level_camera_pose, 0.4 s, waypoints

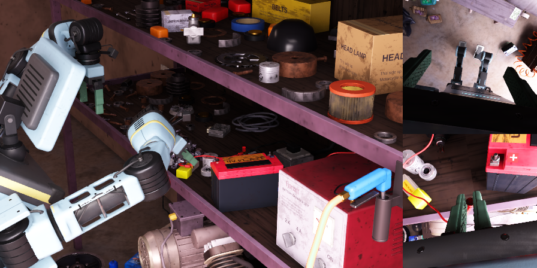R -39 847 1836, 56 76 34, 53 -1 -85, 11. L -319 648 1795, 0 100 -1, 50 -1 -86, 110. Camera 977, 0 38 92, 100 1 0
R490712709556576534553499415011 L420662699500600499550499414110

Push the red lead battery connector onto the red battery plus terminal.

R501702707551576540562499422000
